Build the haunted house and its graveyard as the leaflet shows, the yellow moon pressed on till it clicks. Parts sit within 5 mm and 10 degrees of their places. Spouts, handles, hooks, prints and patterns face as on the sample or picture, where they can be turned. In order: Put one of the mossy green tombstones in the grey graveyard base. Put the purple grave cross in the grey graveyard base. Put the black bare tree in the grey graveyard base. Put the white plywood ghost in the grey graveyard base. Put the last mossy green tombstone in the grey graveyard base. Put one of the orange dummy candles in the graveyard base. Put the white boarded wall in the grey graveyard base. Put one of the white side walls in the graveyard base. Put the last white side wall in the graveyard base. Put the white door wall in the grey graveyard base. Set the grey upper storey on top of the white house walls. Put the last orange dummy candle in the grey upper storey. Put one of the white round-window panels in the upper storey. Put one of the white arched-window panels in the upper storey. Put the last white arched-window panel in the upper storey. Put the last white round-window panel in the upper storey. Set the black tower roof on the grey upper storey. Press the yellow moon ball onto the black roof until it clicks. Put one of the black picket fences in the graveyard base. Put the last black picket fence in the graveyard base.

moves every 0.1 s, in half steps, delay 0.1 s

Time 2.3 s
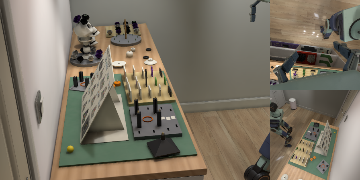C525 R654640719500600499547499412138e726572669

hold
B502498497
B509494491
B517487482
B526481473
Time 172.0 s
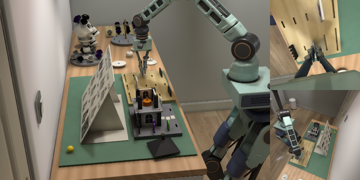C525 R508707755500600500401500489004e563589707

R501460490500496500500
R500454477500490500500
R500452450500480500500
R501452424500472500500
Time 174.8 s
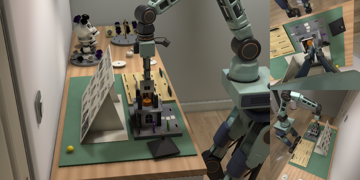C525 R509668628501600499509499400004e582568665

hold
hold
hold
hold
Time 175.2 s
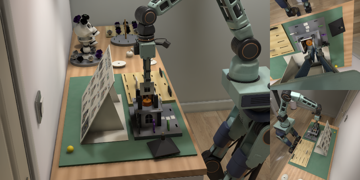C525 R509668628501600500510499400004e583568665

R501502501
R501506501
R501508501
R501508501
R501508501
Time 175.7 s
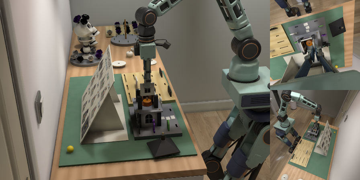C525 R509670628501600500510500400004e582568665

R499510501
R500510500
R500510500
R500508500
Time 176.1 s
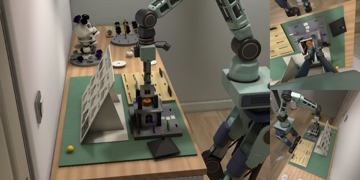C525 R509672628501600500510500400004e582569665

R500508500
hold
hold
hold
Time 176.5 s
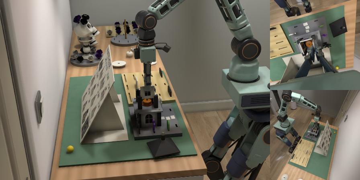C525 R509673628501600500510499400004e581569665

R500506500
R500514500
R500528500
R500538500
R500544500
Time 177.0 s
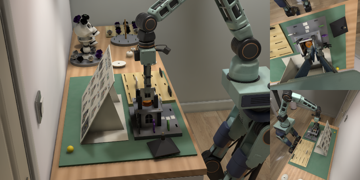C525 R509677628501600500510499400004e579570665

R500544500
R500532500
R500520500499500501512
R500514500
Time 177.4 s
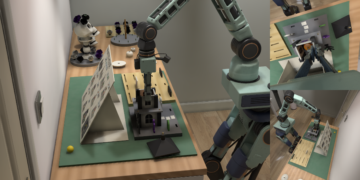C525 R510684628500600499510499400005e577571664

hold
hold
hold
hold
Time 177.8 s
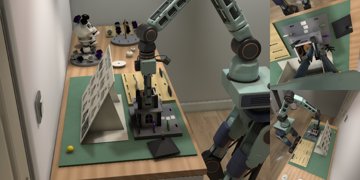C525 R509686628500600499510499400018e576572664

hold
R500486500
R500472500
R499460504500504500500
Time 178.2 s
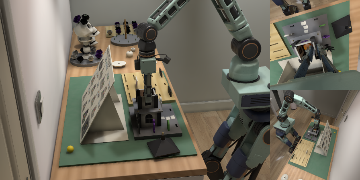C525 R510682628500600499509499400018e578571664

R499458513500508500500
R496468535500516500500
R494482558501526499500
R490492574501534499500
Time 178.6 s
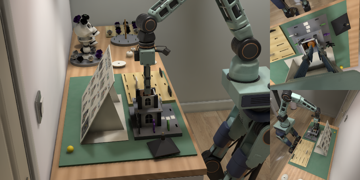C525 R509676635500600499497499400018e582569666

R489498581500536500500
R490502582500536500500
R490506582500536500504
R490510579500536500500
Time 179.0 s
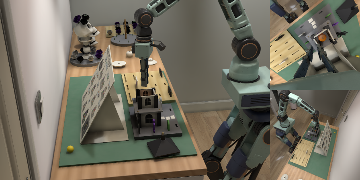C525 R507676653500600499470499404018e584568670

R492510581500538500500
R490512582501538499500
R489512581501536499500
R489514581501536501500
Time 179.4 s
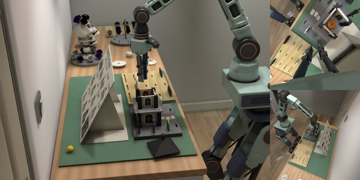C525 R505679671501600499445499417022e582568674

R492514581501536501500
R492516581500538500500
R489518581500538500500
R492520581500536500500
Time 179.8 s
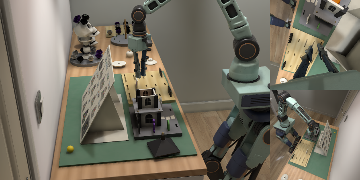C525 R503683690500600499422499438022e579570678

R490518579501536501500
R490520579503536500500
R490524579501536499500e475518529
R490526579500536500500
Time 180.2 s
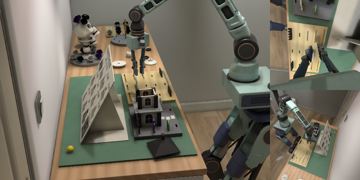C525 R501687705501600499409500458022e574574684

R490528579501536501500
R492532572501534501500
R493534562501532501500
R495532543500522500500
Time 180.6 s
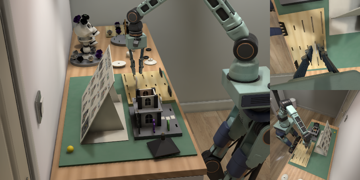C525 R499695722500600499401500485022e568579690

R499526524500514500500
R499514510
hold
hold
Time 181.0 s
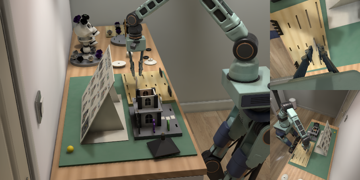C525 R499697724500600499401500489022e565581691

hold
R499510499
R499520499
R499536499501500501500
R499544499
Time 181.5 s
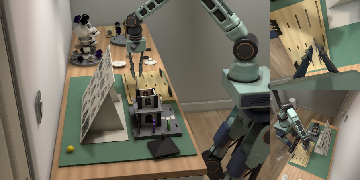C525 R499702724500600500401500489022e564582692

R501538499
R500526500501498499478
R500514500
hold
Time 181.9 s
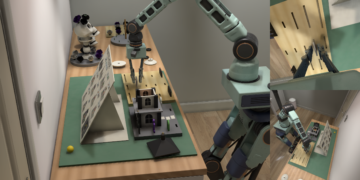C525 R499708724500600500401500488011e561585692

hold
hold
R500488500
R500472500
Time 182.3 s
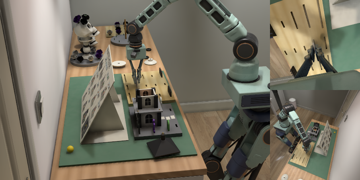C525 R499708724500600500401500488004e562584692

R500454492
R500442480
R502434455
R501434429500502500500
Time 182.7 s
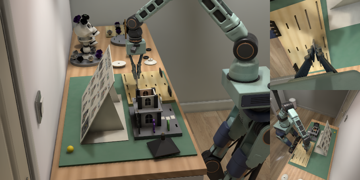C525 R499697721500600501401500488004e567579688

R503440414
R502446408499500499500
R502452405
R502456402
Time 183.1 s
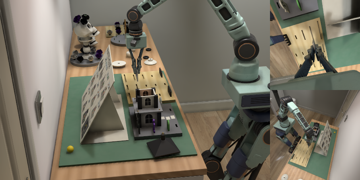C525 R499683700500600501401500489004e574572678

R501458401499502499500
R501460398
R501464401
R502466400
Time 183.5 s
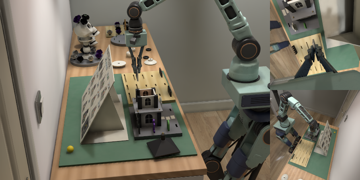C525 R499675681500600501401500490004e580569671

R502468397497500500500
R501470398
R502474397
R501478395499502499500
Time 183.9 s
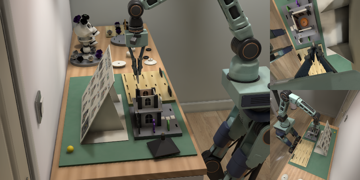C525 R499668659500600500401500490004e582569665

R501488401
R501498412e490508482
R502508441
R501514470
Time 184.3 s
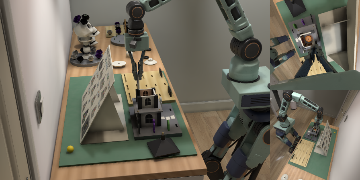C525 R500667638501600500400501491004e580570660

R501512487
hold
hold
hold
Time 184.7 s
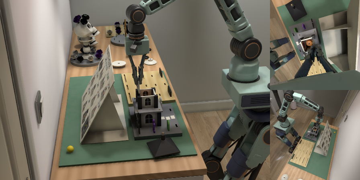C525 R500668636501600500400501491004e579571660

hold
R499504501
R500508500
R500510500500500503500
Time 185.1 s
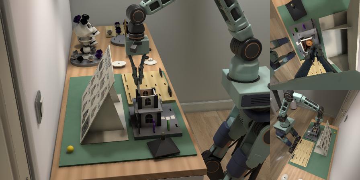C525 R500669636501600500400501491004e579571660

R500510500
R500510500
R500512500
R500512500
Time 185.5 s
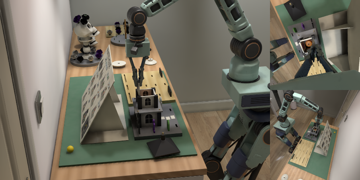C525 R500672636500600500400499491004e579571660

R500510500
R500510500
R500508500
R500506500
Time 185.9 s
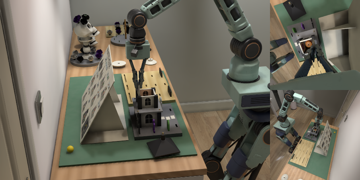C525 R500674636499600500400499491004e579571659

hold
hold
hold
R500506500
R500514500
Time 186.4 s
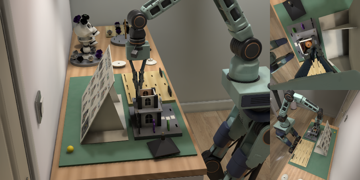C525 R500675636499600500400499491004e578571659

R500528500
R499538501
R499544501
R500542503
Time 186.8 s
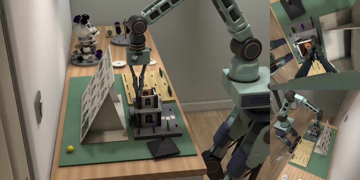C525 R500682636500600500400500491004e576573659

R501534501
R500522503500500500512
R500512503
hold
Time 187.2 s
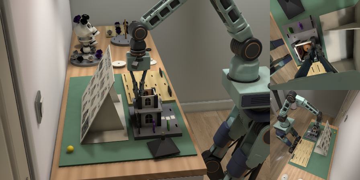C525 R500687636500600500400500491016e574574658

hold
hold
hold
hold
R500488500
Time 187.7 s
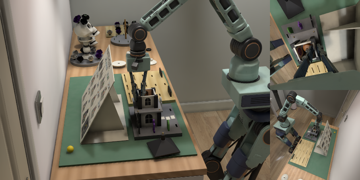C525 R500687636500600499400500491018e574574658

R500472500
R500452500
R500440500
R500448500
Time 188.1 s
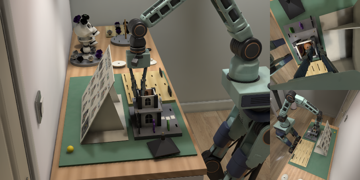C525 R500678636499600499400499491018e577572659

R500464500
R500484500
hold
R500500500
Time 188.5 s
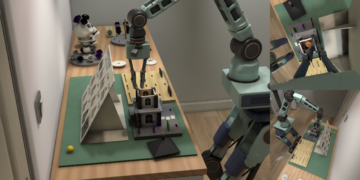C525 R500673636500600499400499491018e579571659

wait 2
B500503500
B500508500
B500514500
R500500497 B500519500
